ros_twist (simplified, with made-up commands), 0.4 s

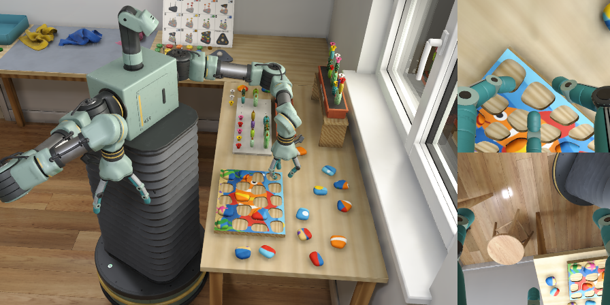R 279 -360 262, 0 0 -100, 17 99 0, 142, tips 0 -82 147, 71 41 147, -71 41 147. L 533 200 73, 1 0 -100, 97 24 1, 50, tips 0 33 146, 29 -17 147, -29 -16 147. Base. Camera 1037 -974 1181, -42 66 -63, 83 55 2

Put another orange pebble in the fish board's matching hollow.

right_twist: {linear: {x: 0.000, y: 0.001, z: 0.000}, angular: {x: 0.00, y: 0.00, z: 0.00}}
right_gripper: {position: 0.142}
right_thumb: {thumb_x: 0.000, thumb_y: 0.000, thumb_z: 0.000}
right_index: {index_x: 0.000, index_y: 0.000, index_z: 0.000}
right_middle: {middle_x: 0.000, middle_y: 0.000, middle_z: 0.000}
left_twist: {linear: {x: -0.027, y: 0.260, z: -0.006}, angular: {x: 0.01, y: 0.02, z: -1.02}}
left_gripper: {position: 0.050}
left_thumb: {thumb_x: 0.000, thumb_y: 0.000, thumb_z: 0.000}
left_index: {index_x: 0.000, index_y: 0.000, index_z: 0.000}
left_middle: {middle_x: 0.000, middle_y: 0.000, middle_z: 0.000}
cmd_vel: {linear: {x: 0.000, y: 0.000}, angular: {z: 0.000}}
